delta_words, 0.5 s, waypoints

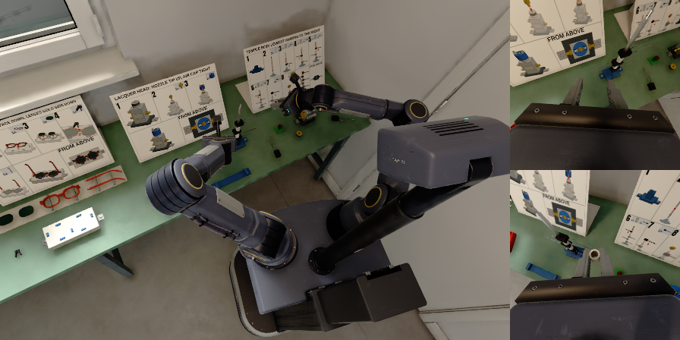R 190 966 774, -58 72 38, 56 1 83, 15. L -19 984 612, -4 74 67, 100 0 6, 42. Base. Camera 1949, 10 89 45, 99 -11 0

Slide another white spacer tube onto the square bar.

R left 81 up 68 near 7 ccw 4 close 15 L right 0 B500500500
